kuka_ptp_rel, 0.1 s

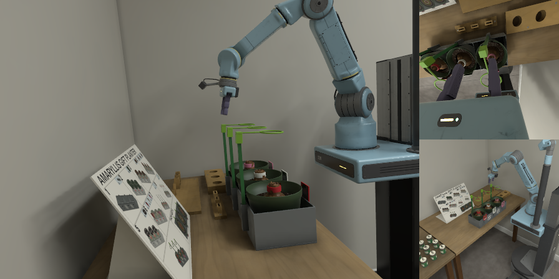R joints -36 27 -47 105 17 52 140, 571 14 338, 24 0 -97, 3 -100 0, 48. Torso joints 580. Base. Camera 684 1058 369, -5 -99 -12, -99 6 -9

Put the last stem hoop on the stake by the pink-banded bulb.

PTP_REL {A1 -1.14, A2 -1.31, A3 -1.14, A4 -0.72, A5 -2.33, A6 2.14, A7 0.67}
GRIP(72.0)
